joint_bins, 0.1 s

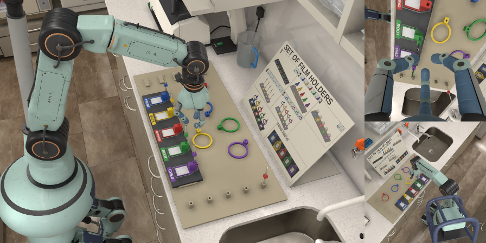R joints 11 4 100 3 66 3, 414 -73 176, 0 2 -100, 96 -27 -1, 25, tips 0 -20 146, 18 10 147, -18 10 146. Torso joints 225. Base. Camera 145 -868 1086, 19 65 -74, 96 -29 -1

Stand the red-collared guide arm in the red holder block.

137 138 115 129 132 119 46 128 128 128 128 128 128 128 128 128 128 128 128 128
